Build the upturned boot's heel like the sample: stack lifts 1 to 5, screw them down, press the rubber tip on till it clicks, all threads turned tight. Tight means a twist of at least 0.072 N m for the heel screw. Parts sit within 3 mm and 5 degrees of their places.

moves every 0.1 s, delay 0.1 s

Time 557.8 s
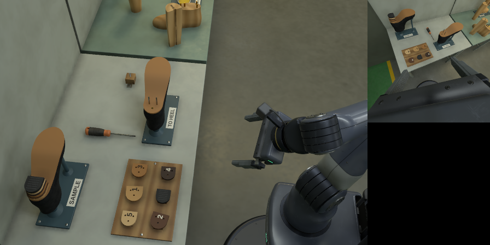C554 R538698380447573543531470590110e641670397

hold
B500498500
B502492500
R500500501 B504483501
B506474501
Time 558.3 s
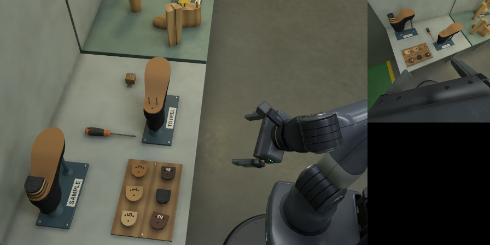C554 R538698383447573543531470590110e640670401

B507467501
B508461501
B510454501
B511448501
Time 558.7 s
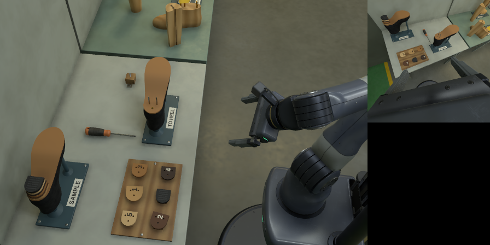C554 R537698400446573543531470590110e639670418

B512443502
B513439502
B514436502
B514434502
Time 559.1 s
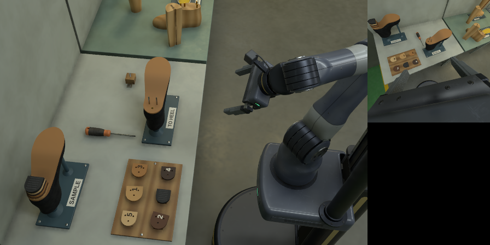C554 R535698428446573542530470590110e637670445

B515432502
B515432502
B514433502
B514435502
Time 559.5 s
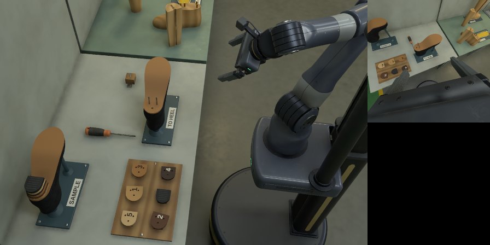C554 R532698458446573542530470591110e635670476

B514438502
B512443502
B511446501
B510452501
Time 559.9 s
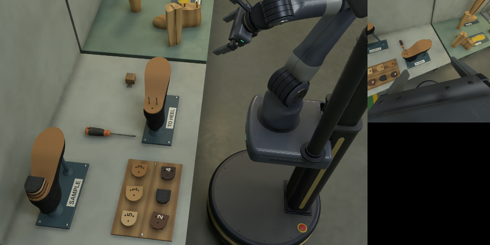C554 R531698484446573542529470591110e633670503

B509458501
B508466501
B506474501
B504482501
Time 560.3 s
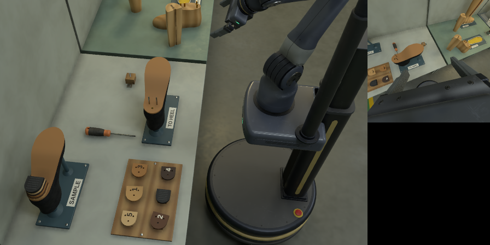C554 R529698500446573541529470591110e631670519

B502490500
hold
hold
R490504494500499500500
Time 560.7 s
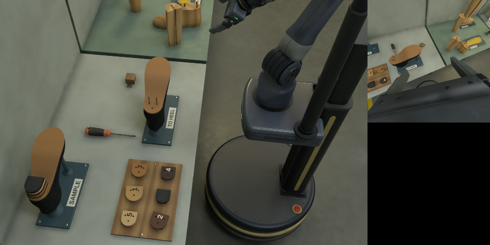C554 R529698502446573542529470591110e631670521

R479509488499498501500
R465515481498497502500
R457521476498496502500
R453528473497495501500
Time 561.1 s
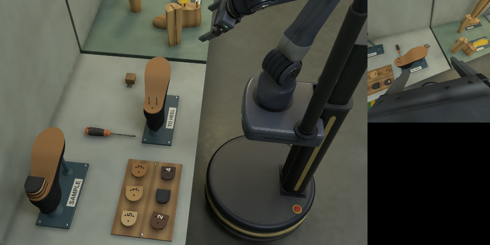C554 R515704494443573538526472593110e622664514

R451533472496495501500
R454536474495495501500
R457539475494495501500
R459543476493496501500
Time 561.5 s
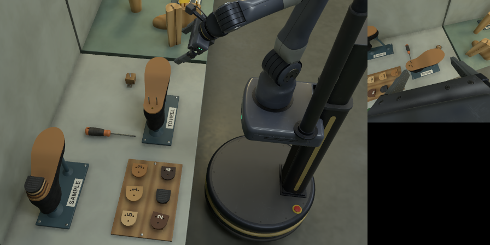C554 R495720483440574528519479596110e604658503

R461545477492496500500
R464548478492496500500
R467550480491497500500
R473549482491497499500
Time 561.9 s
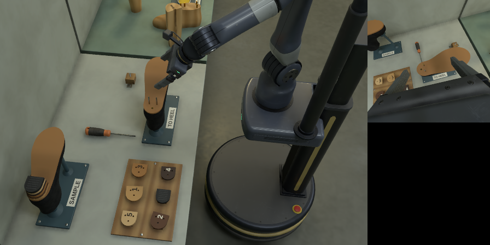C554 R479741473439577516514490598110e584658493

R479543486492498499500
R487531491494499500500
R493518496496499500500
R498507499
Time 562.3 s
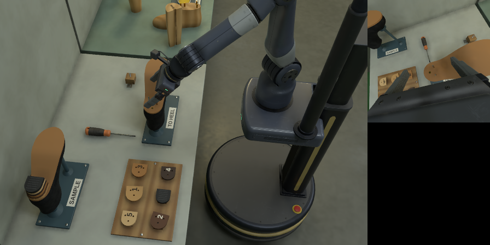C554 R472755468440579508512499599110e571660489

R500501500
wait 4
R501499502
hold
hold
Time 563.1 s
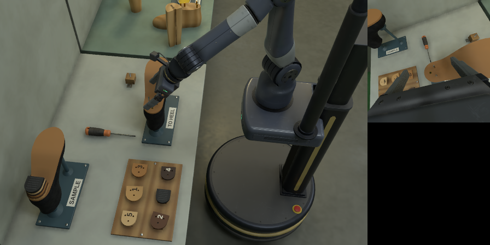C554 R472755468440579508512500599110e571660489

hold
R498500490
R494500477
R491501464500499500500
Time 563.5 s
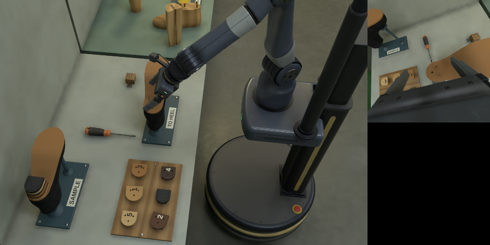C554 R470756463440579508512500599110e569661487

R489502455499498500466
R488506451
R488511452500498500500
R489519454
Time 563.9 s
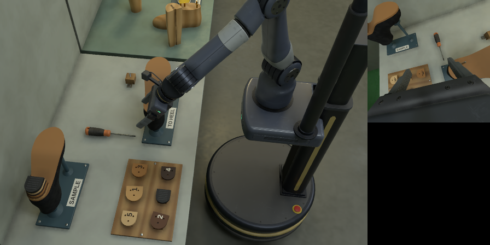C554 R465759443440579506510500600087e560665477

R490526457500498500500
R492533462
R493538466499498500500
R494540469499498500500
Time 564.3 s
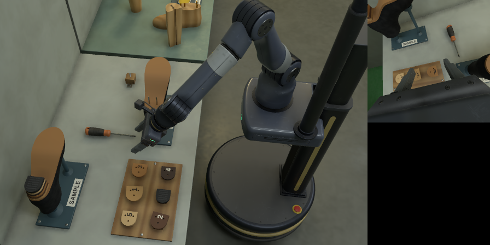C554 R460773425440580505507500600076e549675464

R495541469499498500500
R495541469500498500500
R495540470500498501500
R495538471499498501500
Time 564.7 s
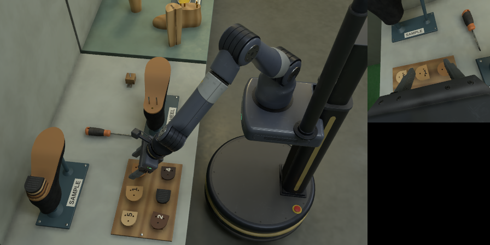C554 R458791411440580503505499600076e540689451

R495535474499498500500
R497527481
R499516488
R500506495
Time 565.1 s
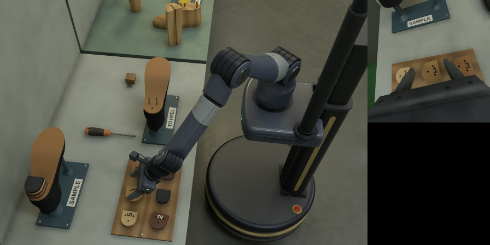C554 R456804402440580502503500600076e536699444

R500501499
hold
hold
R501505502
R501511502
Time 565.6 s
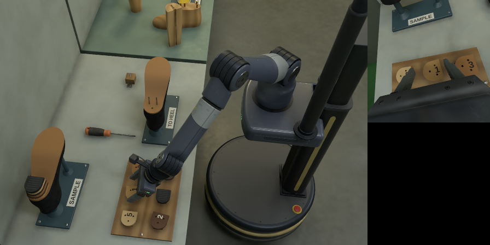C554 R456804401440580502503500600076e536701443

R501514502
R501513502
R501511502
R501508501
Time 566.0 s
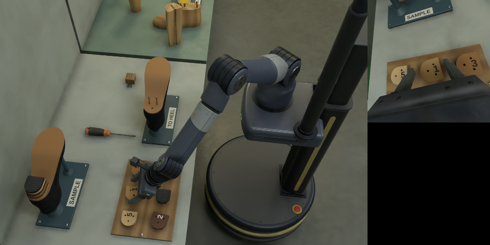C554 R456811402440580502503500600076e534704442

R501504501
hold
hold
R500499501500500500468
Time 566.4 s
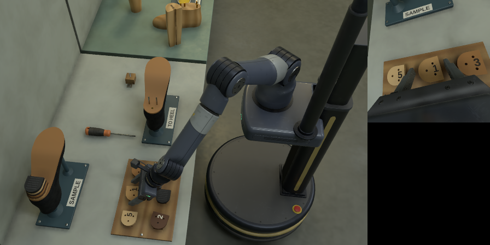C554 R456812402440580502503500600076e534705441

hold
hold
hold
hold
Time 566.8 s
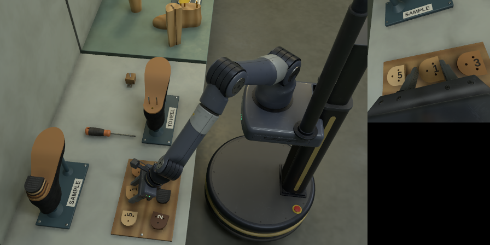C554 R456813402440580502503500600057e534705441

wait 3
R501488501
R502476503
R503466510
R504460517500501500500
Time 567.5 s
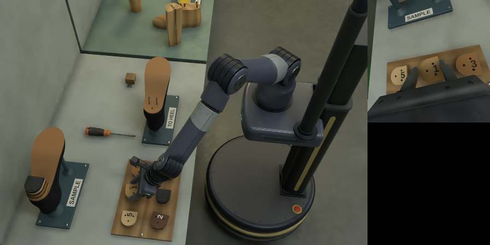C554 R456806403440580502503500600057e536698444

R505456524500502500500
R506457529500503500500
R507457531500503500500
R507458531501502500500
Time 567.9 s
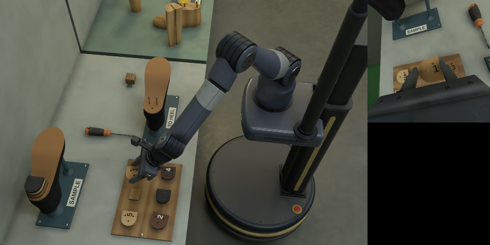C554 R458787414440580503506501600057e543683455

R507458530501502500500
R506457531500503500500
R507458533500503500500
R508462535500503500500
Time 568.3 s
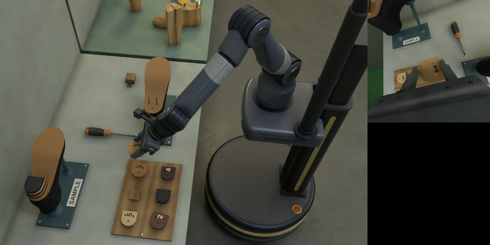C554 R461768427440579506509500600057e552671467

R509469539500502500500
R511477545
R512487548500501500500
R513495549
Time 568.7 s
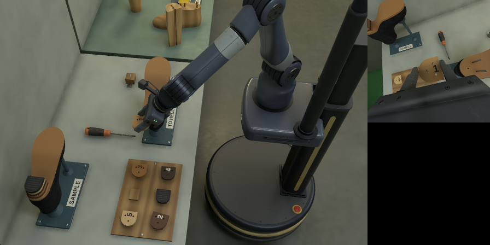C554 R466756445440579507512500599057e563664480

R513500549
R513503545
R510503532
R506502520
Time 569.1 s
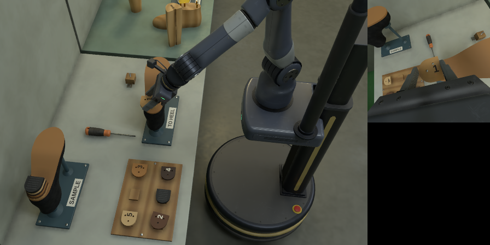C554 R471757465440580507512501599057e570660488

R503501509
R501499503
R500499501
hold
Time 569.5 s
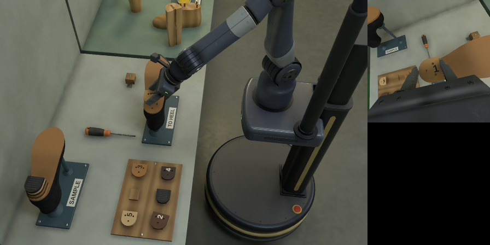C554 R472757468440580507512500599057e570660489

hold
hold
R501504500500501500500
R501508500
R500508500
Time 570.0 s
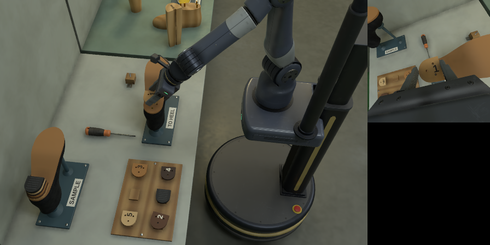C554 R472759468440580508513500599057e569660488

R501507501
R501504501
hold
hold
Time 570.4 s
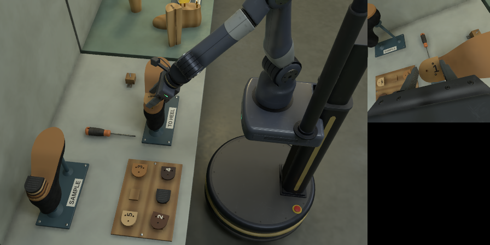C554 R472761468440580508513500599057e568661487

hold
R501506501
R501512501
R500516500
R500516500
R501513501
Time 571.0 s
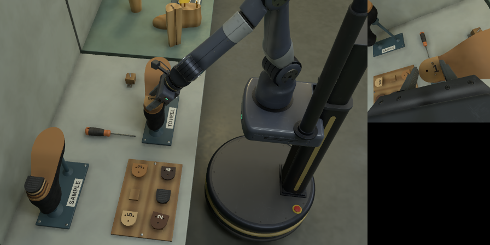C554 R472767468440580508513500599057e563662486

R501509501
hold
R501504501
hold
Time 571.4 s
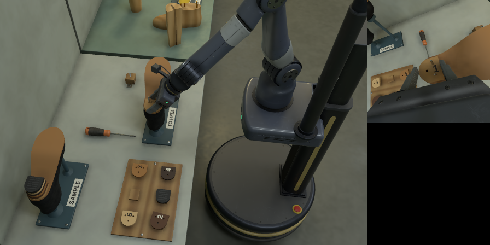C554 R472769468440579508513500599057e562663485

hold
R501502501
R501500501500500500510
R501500501500500500508
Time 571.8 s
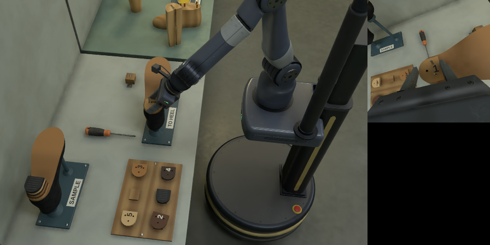C554 R472769468439579508513500599061e563663485

R500499501
hold
R500497501
R500489501
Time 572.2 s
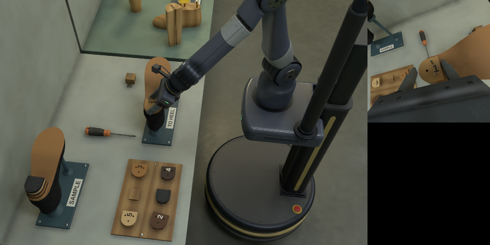C554 R472769468440579508513500599065e563663485

R501479499
R501472492
R501469483500501500500
R501480468
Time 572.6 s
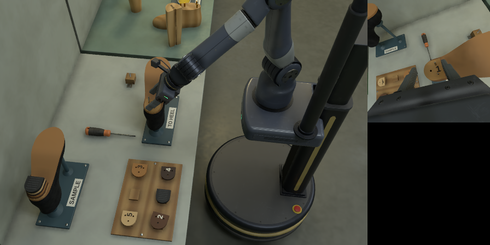C554 R472758464440579508514500599065e569661487

R502493455500502499510
R502502450500503499500
R502506450500502500500
R503511452500502500500
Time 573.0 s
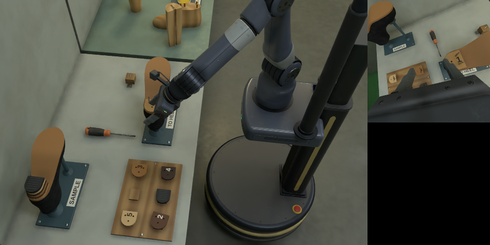C554 R473758443440580511517500599075e564663478

R503516454500502500500
R504522456499502500500
R504526458499502501500
R505529461500502501500
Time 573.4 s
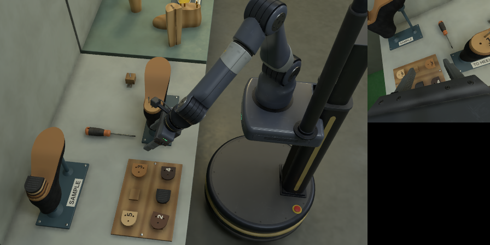C554 R474765425441580513520500598075e559668467

R505530462500502500500
R505531462499502500500
R505531462499502500500
R505531462500502500500
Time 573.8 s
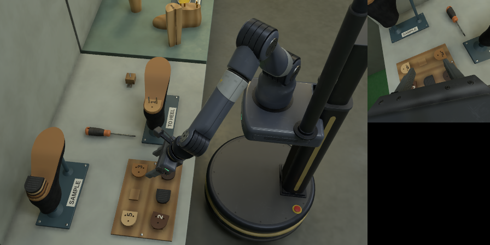C554 R476781406441579515524500597075e552682448

R505530462500502500500
R505530461500502500500
R505530462499502500500
R505529464499502500500
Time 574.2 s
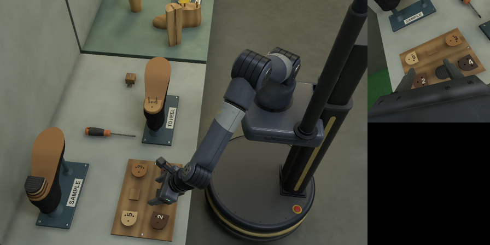C554 R477794388442579517528500596075e550697434

R505527466
R503519476500501500500
R502511487
R501504494
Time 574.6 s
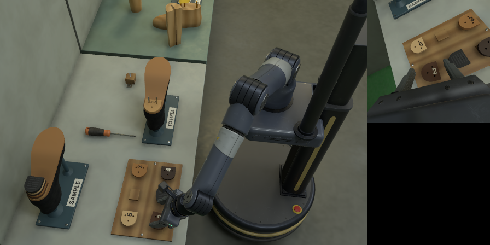C554 R479804377442579519530499595075e549710426

hold
R501499501
hold
R500500501
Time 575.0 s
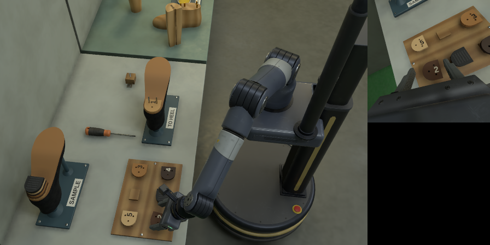C554 R479804376442579518530500596075e549710426

R500505501
R501512501
R501515501
R500515501
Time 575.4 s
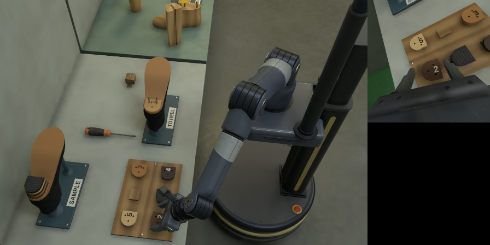C554 R479809376442579518530499596075e548713425

R500512501
R500508501
R501504501
hold
